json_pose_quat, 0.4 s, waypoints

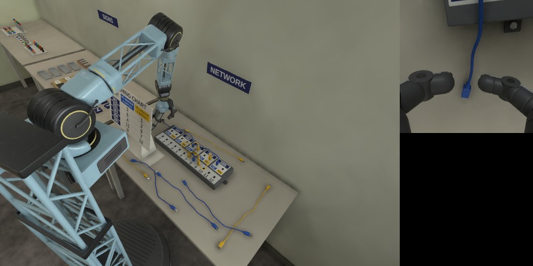R 747 82 56, 3 -1 -100, -88 47 -3, 27, tips 0 -26 158, 30 124 158, 0 24 160, -30 123 158. Base. Camera -250 -558 1050, 68 26 -69, 41 -91 6
{"arm": {"position": [0.747, 0.082, 0.056], "rotation": [0.011, -0.513, 0.858, -0.010], "gripper": 0.027, "thumb": [0.000, -0.026, 0.158], "index": [0.030, 0.124, 0.158], "middle": [0.000, 0.024, 0.160], "ring": [-0.030, 0.123, 0.158]}, "base": [0.000, 0.000, 0.000]}

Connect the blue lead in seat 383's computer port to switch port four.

{"arm": {"position": [0.768, 0.123, 0.062], "rotation": [0.001, -0.470, 0.883, -0.016], "index": [0.030, 0.125, 0.157], "ring": [-0.030, 0.126, 0.156]}}
